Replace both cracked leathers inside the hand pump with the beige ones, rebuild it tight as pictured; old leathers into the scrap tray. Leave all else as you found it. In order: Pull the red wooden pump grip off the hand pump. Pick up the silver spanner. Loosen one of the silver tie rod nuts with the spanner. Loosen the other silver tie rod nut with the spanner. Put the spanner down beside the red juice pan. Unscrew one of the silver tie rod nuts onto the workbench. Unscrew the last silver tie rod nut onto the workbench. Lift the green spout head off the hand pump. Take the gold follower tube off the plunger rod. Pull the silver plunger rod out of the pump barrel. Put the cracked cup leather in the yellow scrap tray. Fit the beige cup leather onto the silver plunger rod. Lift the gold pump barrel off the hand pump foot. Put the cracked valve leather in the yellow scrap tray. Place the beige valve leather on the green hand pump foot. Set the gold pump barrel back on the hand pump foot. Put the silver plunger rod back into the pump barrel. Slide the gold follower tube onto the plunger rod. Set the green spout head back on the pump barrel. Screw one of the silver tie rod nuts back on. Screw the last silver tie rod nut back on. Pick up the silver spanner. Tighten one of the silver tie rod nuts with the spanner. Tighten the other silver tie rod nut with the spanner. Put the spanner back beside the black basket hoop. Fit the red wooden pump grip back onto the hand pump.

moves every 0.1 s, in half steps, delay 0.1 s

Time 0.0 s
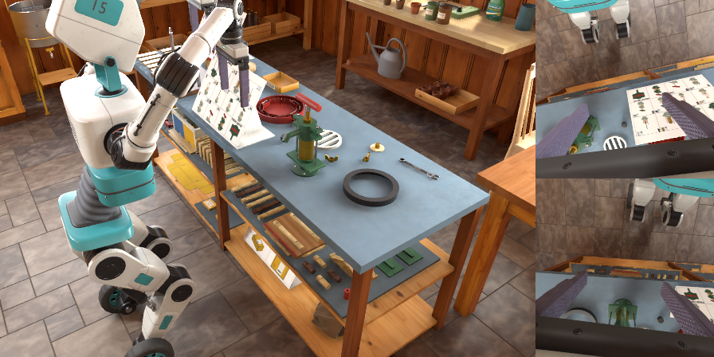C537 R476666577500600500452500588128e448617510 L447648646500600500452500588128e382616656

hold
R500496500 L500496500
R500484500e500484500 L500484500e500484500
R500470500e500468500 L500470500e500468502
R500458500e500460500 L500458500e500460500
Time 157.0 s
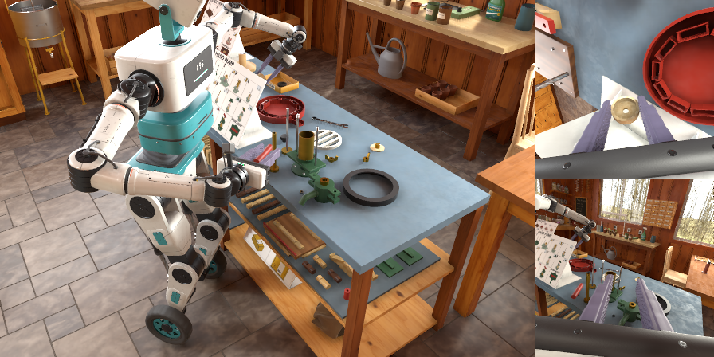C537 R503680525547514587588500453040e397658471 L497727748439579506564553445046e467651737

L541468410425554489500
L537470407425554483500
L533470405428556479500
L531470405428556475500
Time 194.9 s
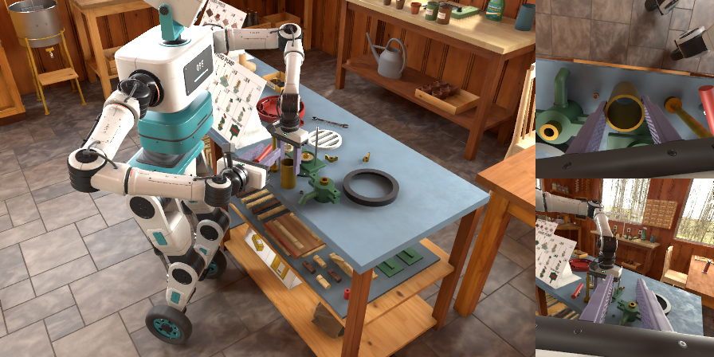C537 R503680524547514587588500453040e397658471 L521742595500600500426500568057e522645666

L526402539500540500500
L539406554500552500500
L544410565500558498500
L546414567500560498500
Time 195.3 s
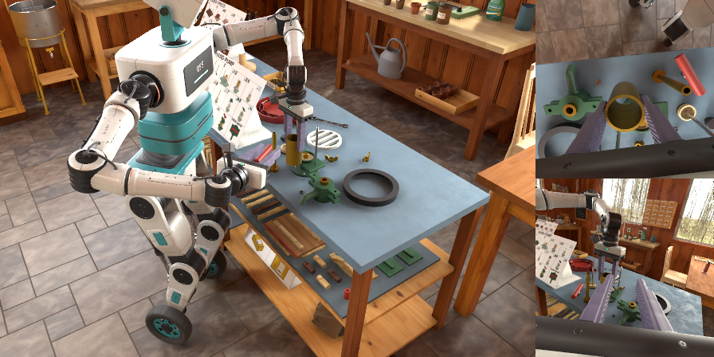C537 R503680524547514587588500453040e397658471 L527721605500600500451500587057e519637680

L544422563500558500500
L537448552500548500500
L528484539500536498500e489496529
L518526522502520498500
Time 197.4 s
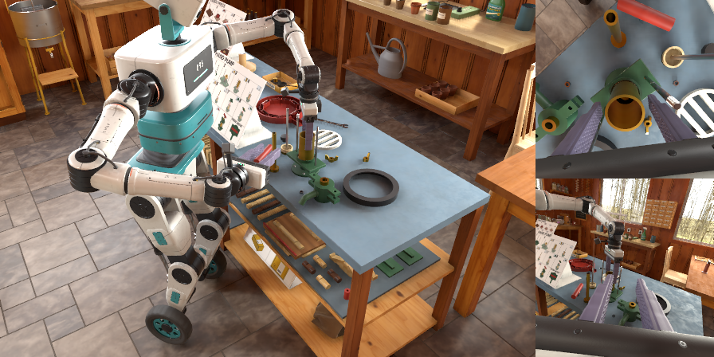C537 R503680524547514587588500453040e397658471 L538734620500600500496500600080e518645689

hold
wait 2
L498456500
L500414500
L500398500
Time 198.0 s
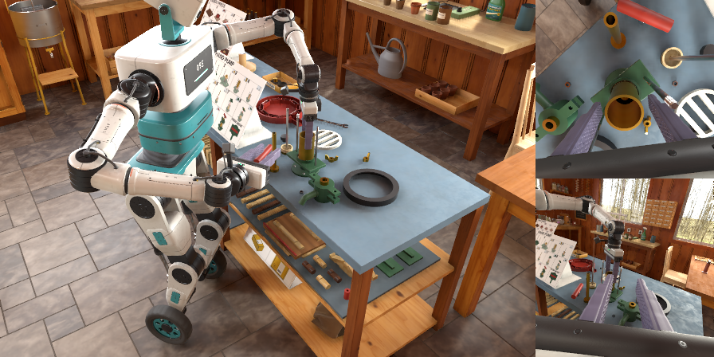C537 R503680525547514587588500453040e397658471 L538727620500600499495501600080e517641691

L500400502
L497406506502500500500e487454507
L492418515502498500460
L481446532
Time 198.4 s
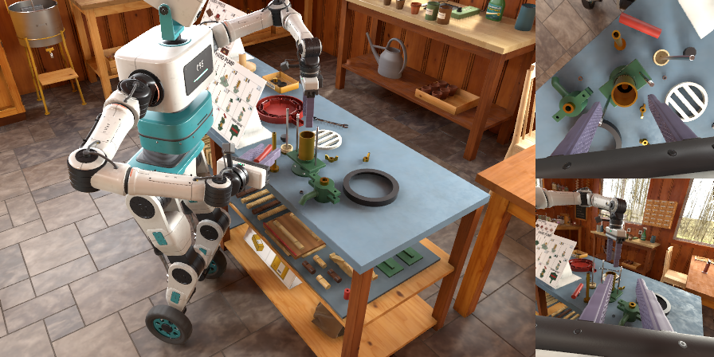C537 R503680524547514587588500453040e397658471 L538708621501600499495501600080e515634692

L471476553
L460506577
L451526592
L448534597
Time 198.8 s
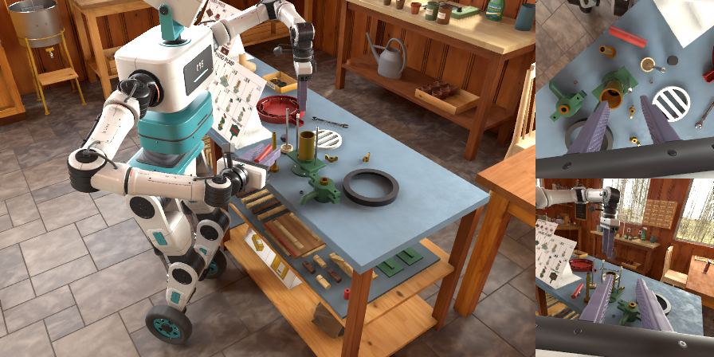C537 R503680524547514587588500453040e397658471 L530703635501600500495500600040e505636709

L451532592
L469520555
hold
hold
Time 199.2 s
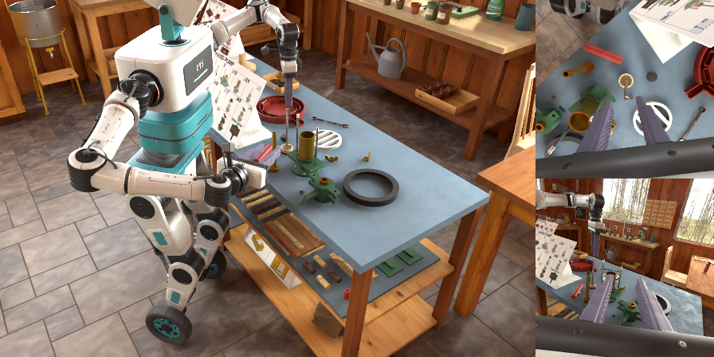C537 R503680525547514587588500453040e397658471 L521708650501600499495501600040e495641721

hold
L500528502
L500554502
L500564502
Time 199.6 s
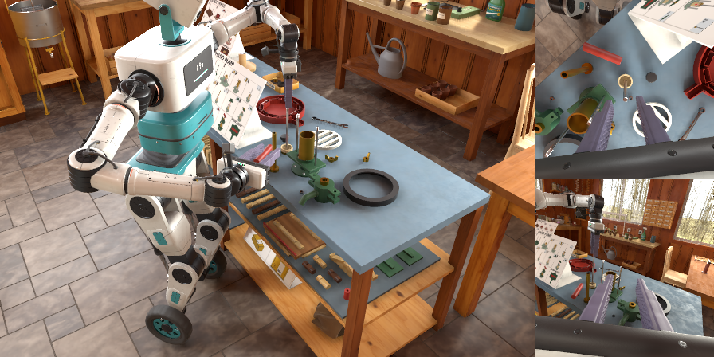C537 R503680525547514587588500453040e397658471 L521712650500600500495500600040e496643721

L500560500e504510496
L498544500
L500524500
L500512500
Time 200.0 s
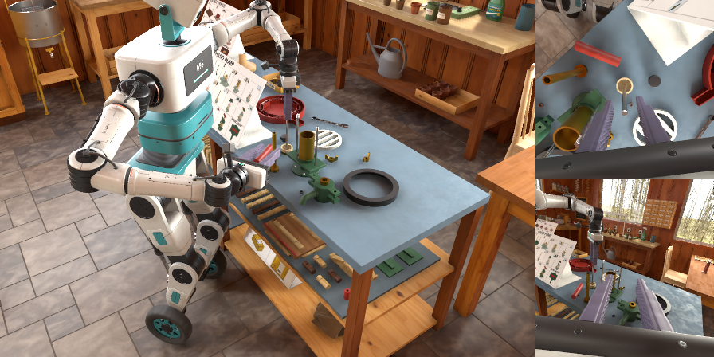C537 R503680524547514587588500453040e397658471 L521724650500600500495500600040e496645720

hold
hold
L500500500500500500460
hold
hold
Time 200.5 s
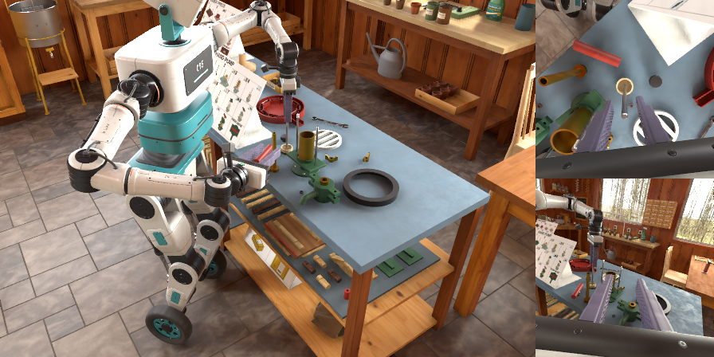C537 R503680524547514587588500453040e397658471 L521725650500600500495500600040e496645720

hold
hold
hold
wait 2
L500452500
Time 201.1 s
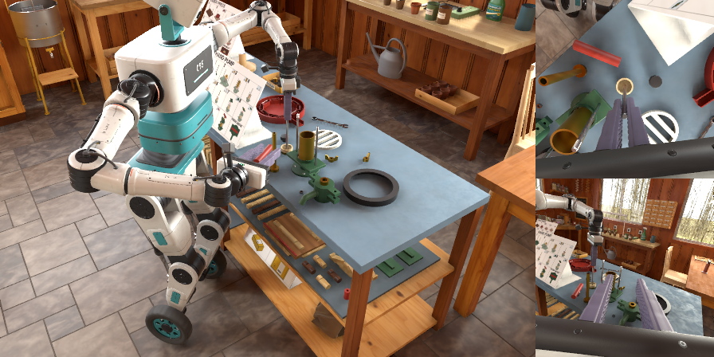C537 R503680524547514587588500453040e397658471 L521725650500600500495500600009e497645720

L500402500
L502374498
L502364496e496456496
L503362494e501450488
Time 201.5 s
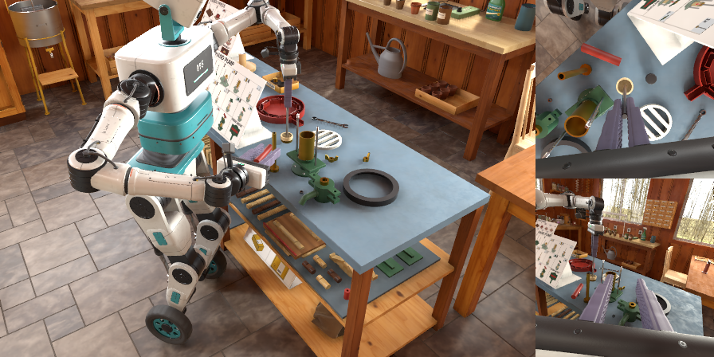C537 R503680525547514587588500453040e397658471 L521703650500600500495500600009e495638720

L505366490e508452479
L510380483e513452471
L512396477e516450463
L515414473e516456463
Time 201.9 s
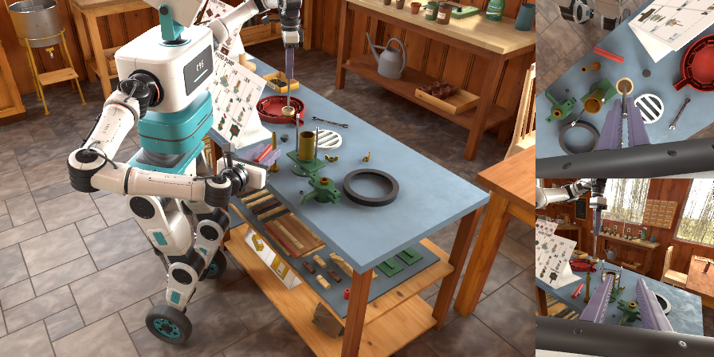C537 R503680525547514587588500453040e397658471 L523675647500600500495500600009e498627714

L517430470e516460461
L520446464
L522462458
L527480448
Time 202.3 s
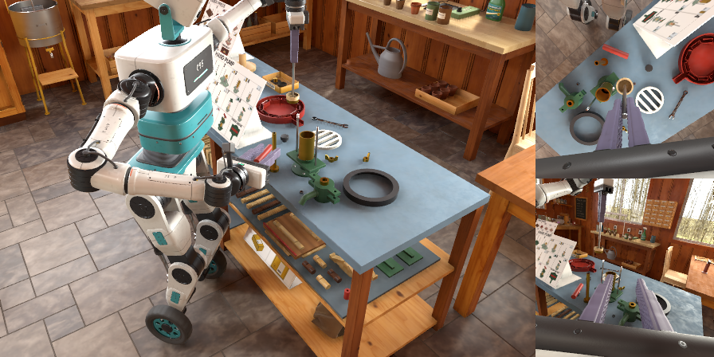C537 R503680525547514587588500453040e397658471 L527661640500600500495500600009e502619704

L532496441
L534514439
L532532443
L527550452e519508466
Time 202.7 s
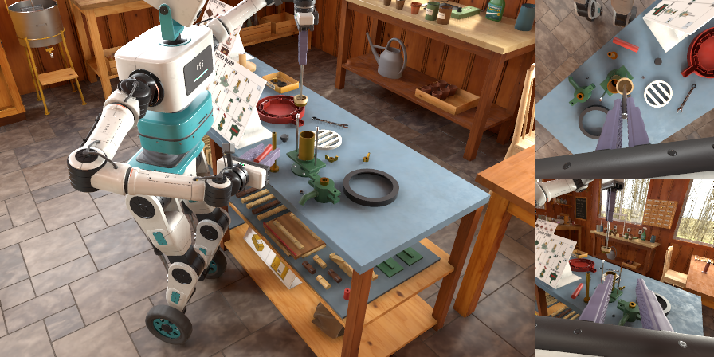C537 R503680524547514587588500453040e397658471 L534662627500600500495500600009e508618692

L520566464e516514477
L512574479
L503572490
L500552498
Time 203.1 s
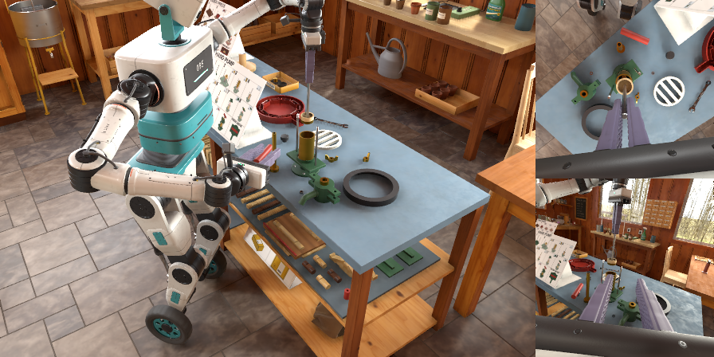C537 R503680524547514587588500453040e397658471 L538677620500600500495500600009e512623690

L500530500
L500512498
hold
hold
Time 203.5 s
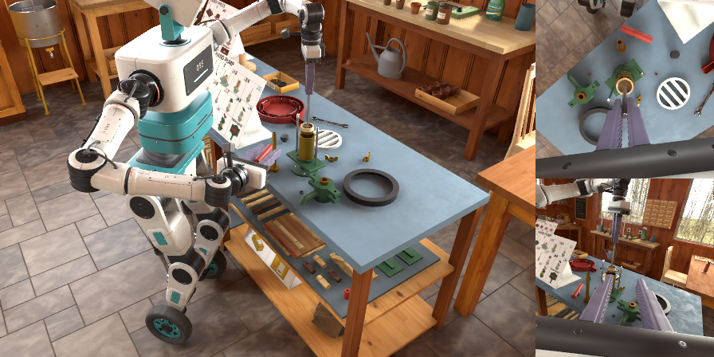C537 R503680524547514587588500453040e397658471 L538683620500600500495500600009e512625690

hold
L500508500
L502516502
L502516502
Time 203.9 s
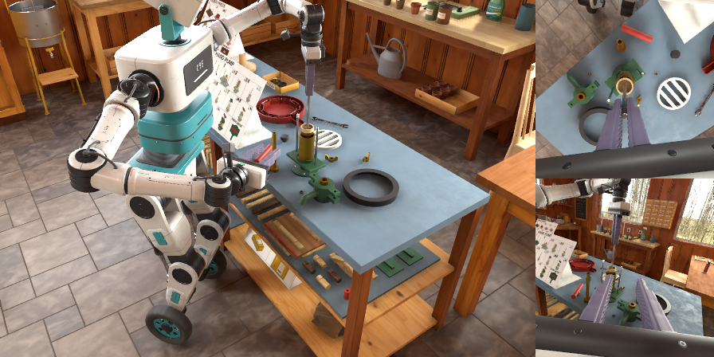C537 R503680524547514587588500453040e397658471 L538685620500600500495500600009e513625691

L500512500
L500508500
hold
hold
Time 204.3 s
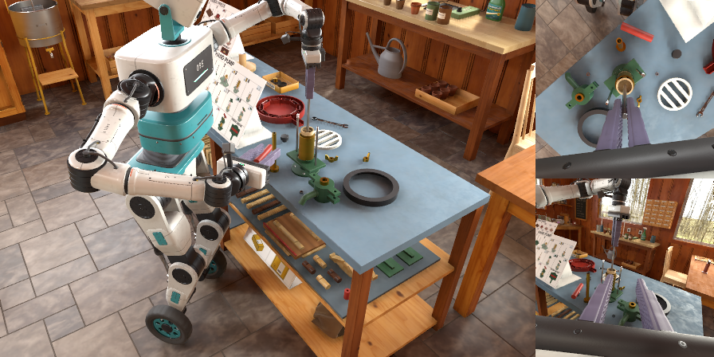C537 R503680524547514587588500453040e397658471 L538687620500600500495500600009e513626691

hold
L500510500
L500524500
L500546500
L498562500e506520503
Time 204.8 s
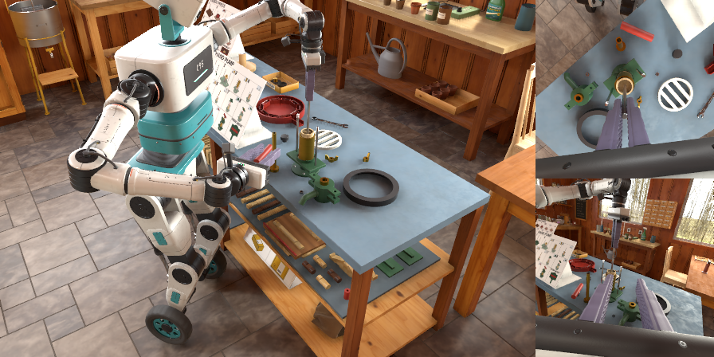C537 R503680524547514587588500453040e397658471 L538691620500600500495500600009e513629691

L500562500e506520501
L500550500e506520499
L498536500e504514500
L498526500500500500531e502508500
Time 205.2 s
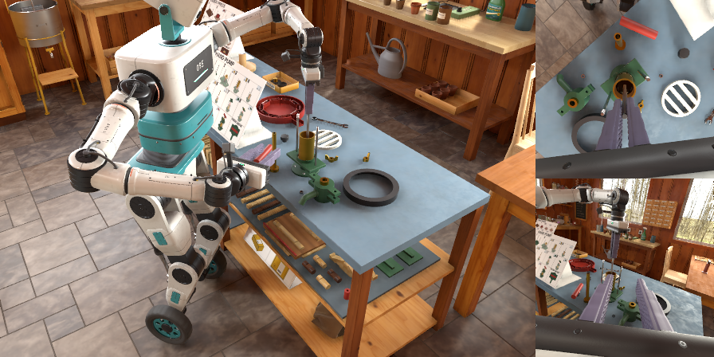C537 R503680524547514587588500453040e397658471 L538704620500600500495500600009e515633691

L500512500e500502500
L500502500
hold
hold
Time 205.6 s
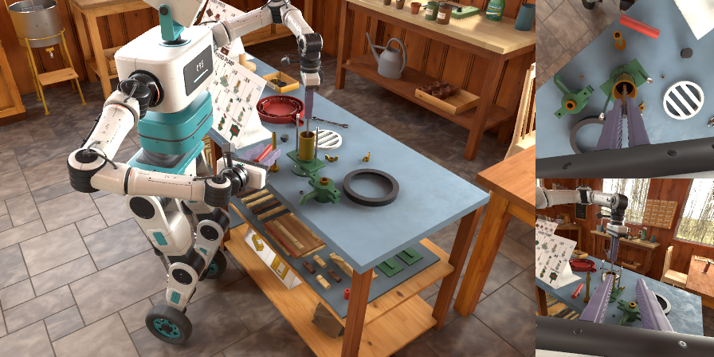C537 R503680524547514587588500453040e397658471 L538707620500600500495500600014e515633691

hold
hold
hold
L500452500
L498410500500500500505
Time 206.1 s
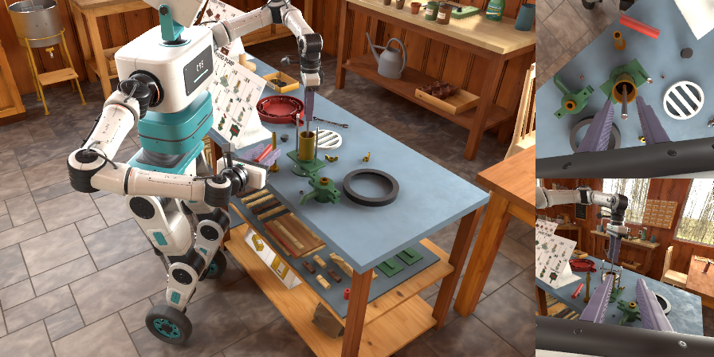C537 R503680524547514587588500453040e397658471 L538707620500600500495500600040e515633691

L488414499
L476446500
L454500500
L434548500e497508514
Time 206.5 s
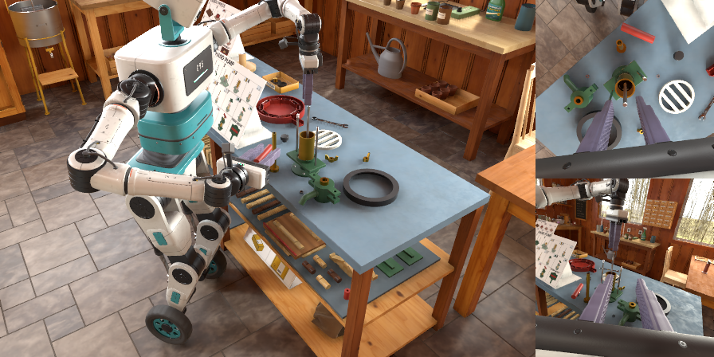C537 R503680524547514587588500453040e397658471 L534690620501600500495500600045e512628693

L422576498e501516512
L416586498e505524507
L414592498e510530499
L420586500e511526491
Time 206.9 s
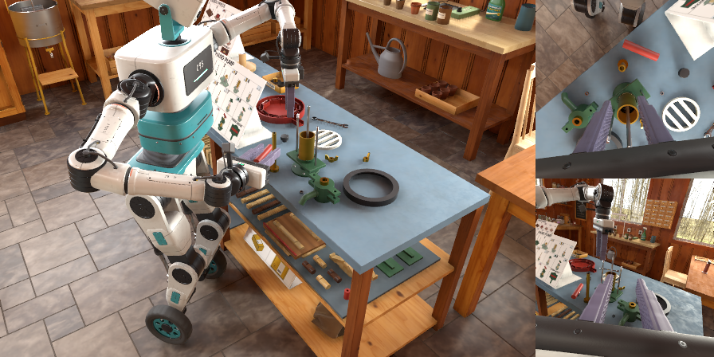C537 R503680524547514587588500453040e397658471 L516708620501600500495500600045e514632694

L450550499
L482514498
L498500500
hold
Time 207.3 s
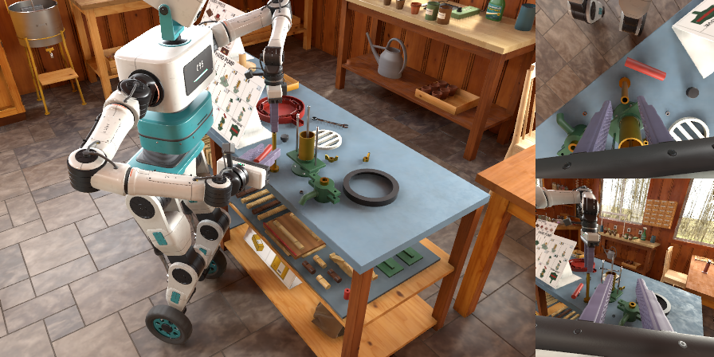C537 R503680524547514587588500453040e397658471 L507717619501600500495500600045e515634692

hold
hold
L502540500
L502578500
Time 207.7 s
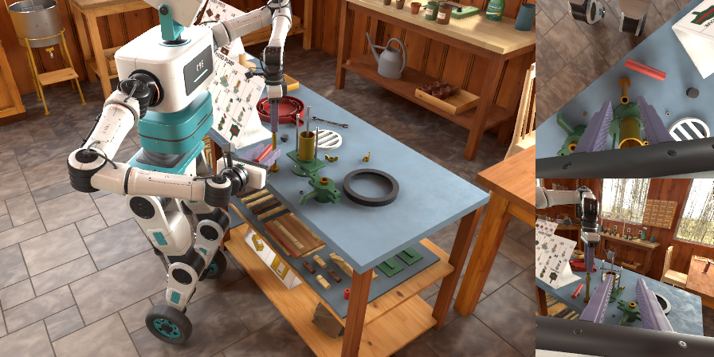C537 R503680525547514587588500453040e397658471 L508717619500600500495500600045e514634693

L500576500
L500552500
L500528500
L500508500
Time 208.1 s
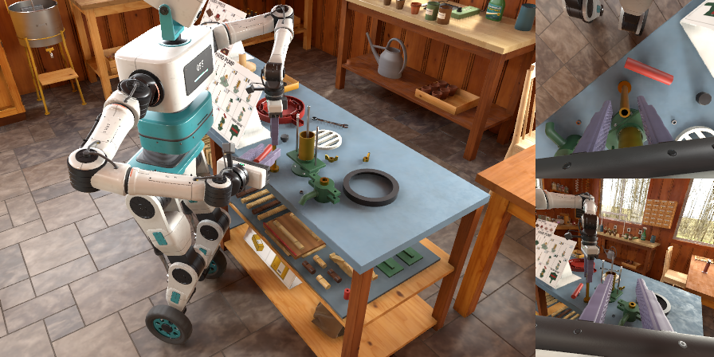C537 R503680524547514587588500453040e397658471 L508732620500600500495500600045e517643690

hold
L500498500500500500460
L500500500500500500460
L500500500500500500460
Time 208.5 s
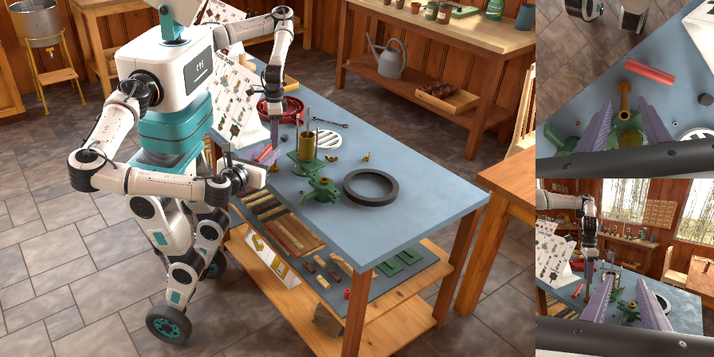C537 R503680524547514587588500453040e397658471 L508733620500600500495500600032e517643690

L500500500500500500468
hold
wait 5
L500454500
L500406500e486452517
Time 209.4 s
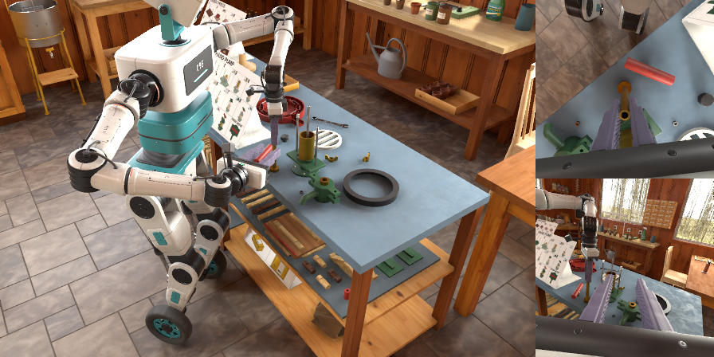C537 R503680524547514587588500453040e397658471 L508732620500600501495499600015e516641691

L502380500e480438518
L504370500e478440516
L508370499e479446512
L514374499e479450508
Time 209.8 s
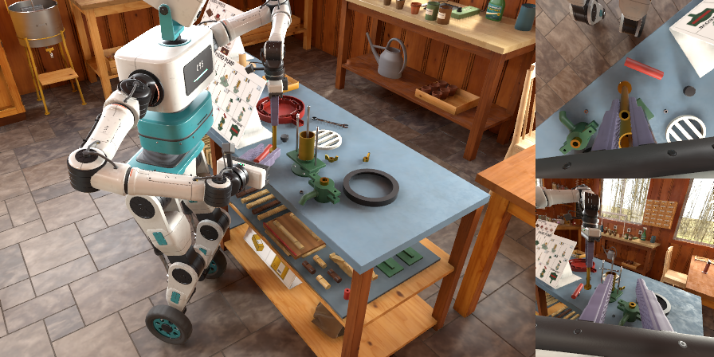C537 R503680524547514587588500453040e397658471 L508705620500600500495500600015e512628694

L520384502e482458504
L526394503e484464500
L532408501e488470495
L538418500e491474491
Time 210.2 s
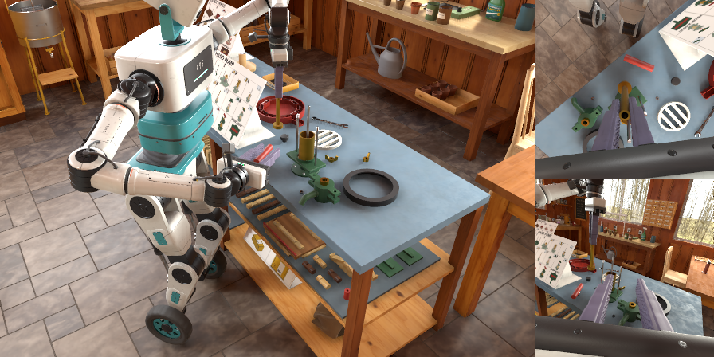C537 R503680525547514587588500453040e397658471 L513680620500600500495500600015e508620694

L544432502500492500500e493478489
L550442503500482498500
L566448504500476498500
L580452504500476498500
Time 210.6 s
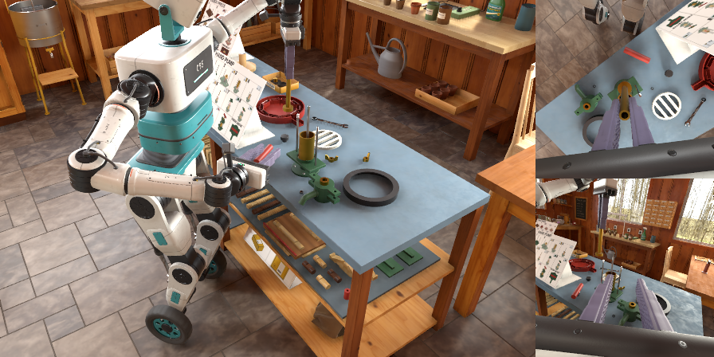C537 R503680525547514587588500453040e397658471 L524665621500600500486500599015e508616691

L584462504500478498500
L580474506500480498500
L556496505500486498500
L530518501e504504498
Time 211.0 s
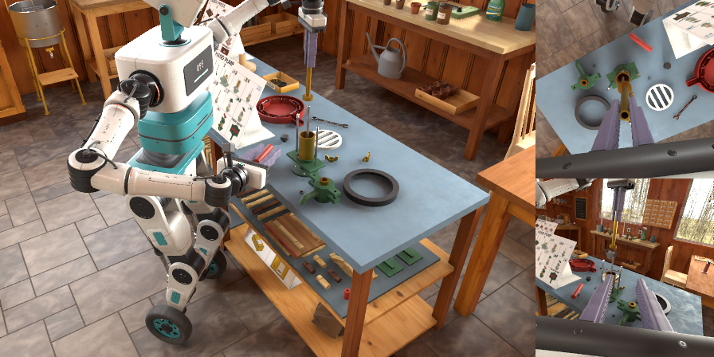C537 R503680524547514587588500453040e397658471 L541658622499600500470500595015e510615685

L514520501e502504504
L508512501e502504502
Le500502502
hold
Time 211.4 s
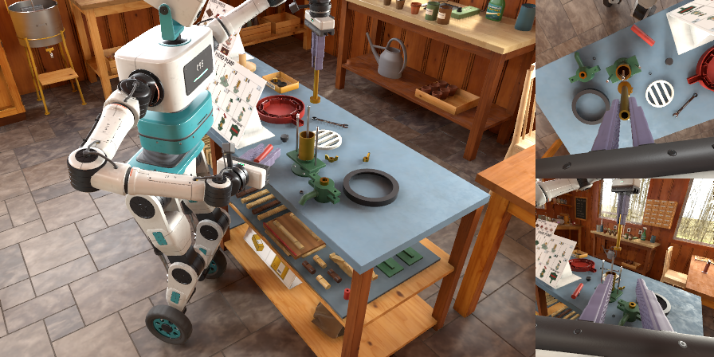C537 R503680525547514587588500453040e397658471 L544662622500600500469500595015e510616686

hold
hold
hold
L476504494
L459512488500502502500
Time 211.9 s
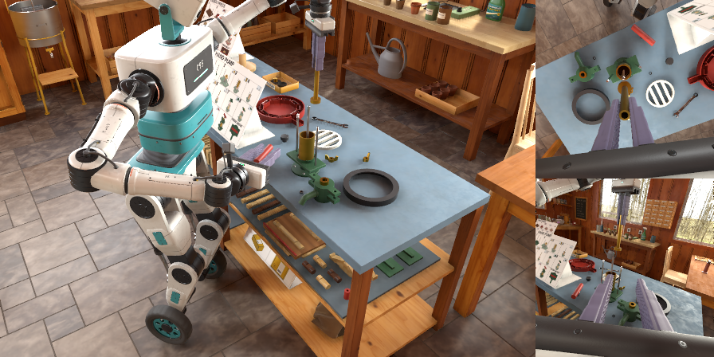C537 R503680524547514587588500453040e397658471 L544662622500600500469500595015e510616686

L469516491
L490518495
L500512498
hold
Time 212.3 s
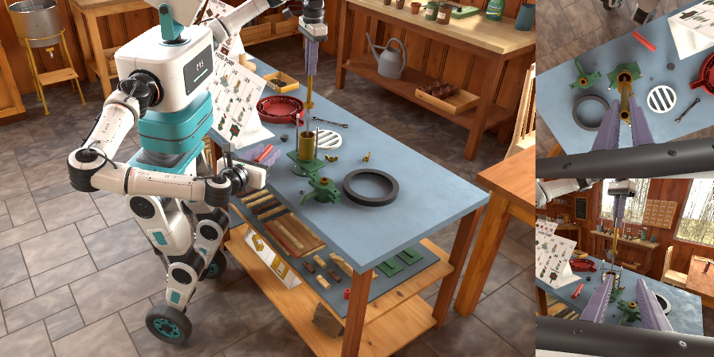C537 R503680525547514587588500453040e397658471 L538666620500600500470500595015e510617687

hold
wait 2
L500514500
L500534500
L500560502
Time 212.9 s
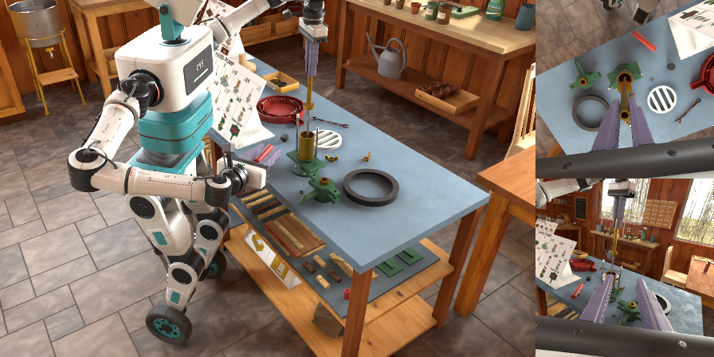C537 R503680524547514587588500453040e397658471 L538669620500600500470500595015e511619688

L500578502e507528515
L498586500e507528513
L498584500e507530511
L498584500e509532509
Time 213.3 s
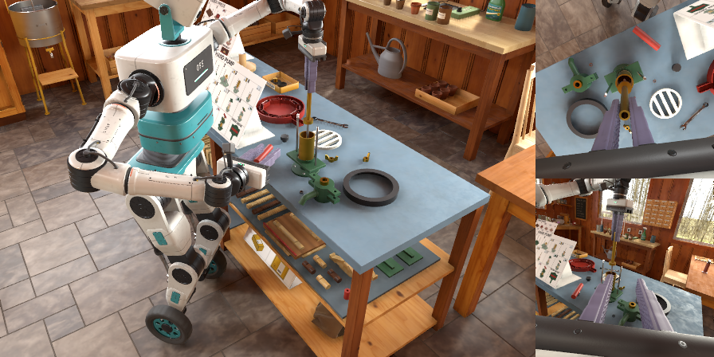C537 R503680524547514587588500453040e397658471 L538686620500600500470500595015e512625691

L500586500e510532505
L500580500
L498570500500500500500
L498550500
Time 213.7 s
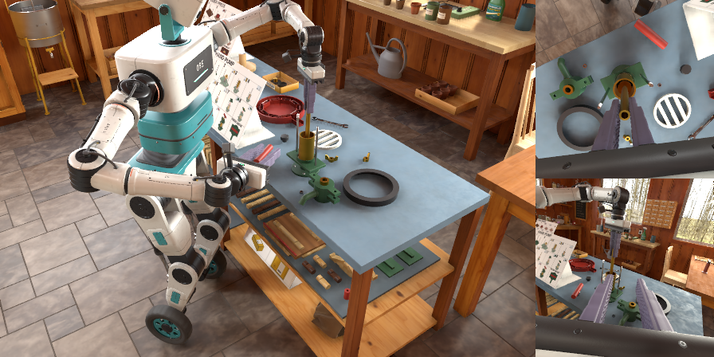C537 R503680524547514587588500453040e397658471 L538705620500600500470500595015e515632691

L498532500500500500530
L500514500
hold
L500502500
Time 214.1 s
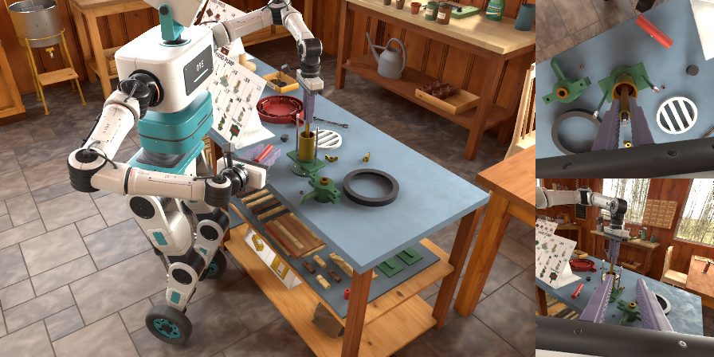C537 R503680524547514587588500453040e397658471 L538711620500600500470500595015e515634691

hold
hold
hold
hold
L500454500
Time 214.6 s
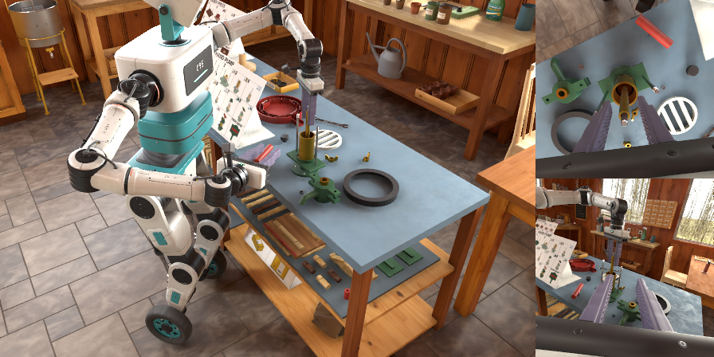C537 R503680524547514587588500453040e397658471 L538711620500600500470500595045e515634691

L500410498500500500540
L503404486500500500540
L507426471500494500540e499462468
L515462445500466500540e507468444
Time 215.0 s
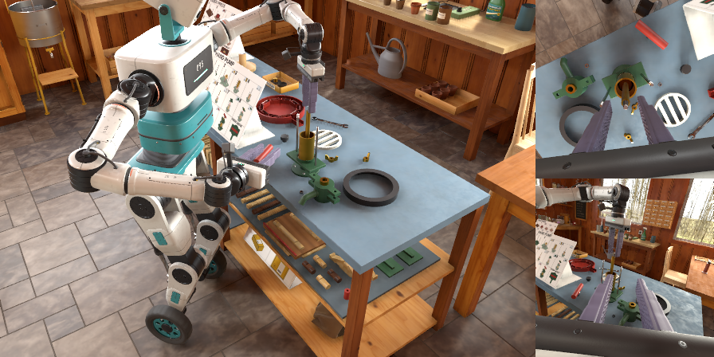C537 R503680525547514587588500453040e397658471 L539694618500600500469500595051e514627688

L521494424500436500528
L525518408500424502500
L526532402500422500500
L525540412500422498500
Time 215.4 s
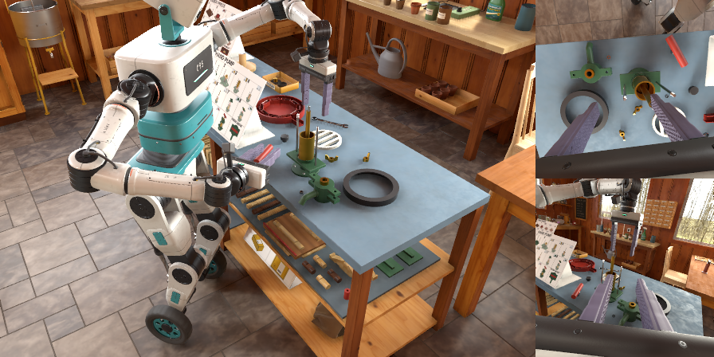C537 R503680525547514587588500453040e397658471 L544694601499600500429499570090e518625668

L521542426498426498500
L518550439498442498500
L515560447498462498500
L512572457498480498500e503532452
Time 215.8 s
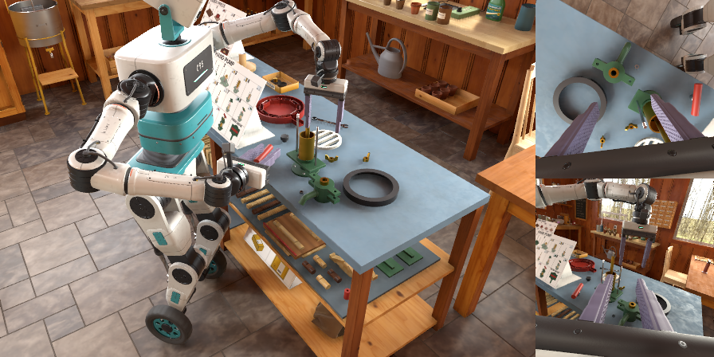C537 R503680525547514587588500453040e397658471 L548704585500600501404499528090e519631652

L511580465
L509588473
L506598478
L503604486
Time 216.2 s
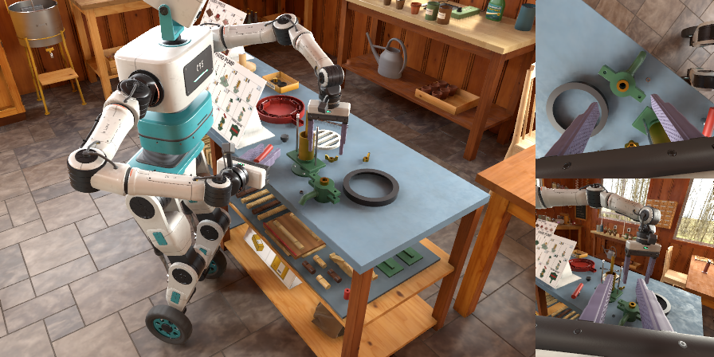C537 R503680524547514587588500453040e397658471 L550720578500600500403500522090e520638645

L503600494
L500560498
L500518500
hold
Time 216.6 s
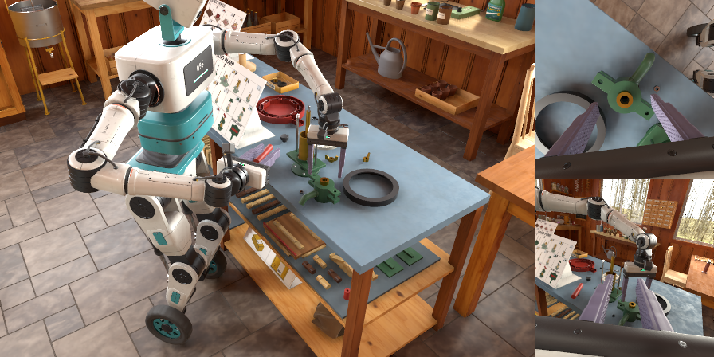C537 R503680524547514587588500453040e397658471 L550739576500600500403500523090e520649641

hold
L502530500
L502562502
L500574502
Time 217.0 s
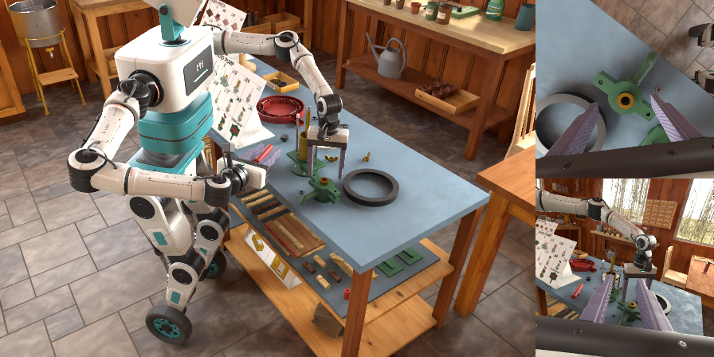C537 R503680524547514587588500453040e397658471 L551742576501600500403501523090e520651641

L500568500
L500554500500498500500
L500536500
L500516500
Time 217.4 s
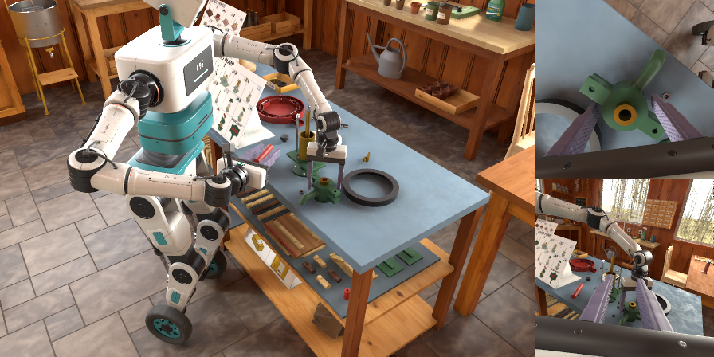C537 R503680524547514587588500453040e397658471 L551757577500600500402500522090e518661638

hold
hold
L500500500500500500460
L500500500500500500460
L500500500500500500460
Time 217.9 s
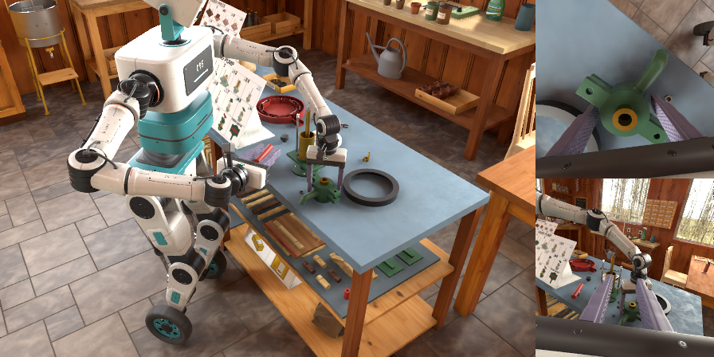C537 R503680524547514587588500453040e397658471 L550759577500600500402500522090e518661638

hold
L500500500500500500460
L500500500500500500490
L500500500500500500490
L500500500500500500490
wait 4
L500452500
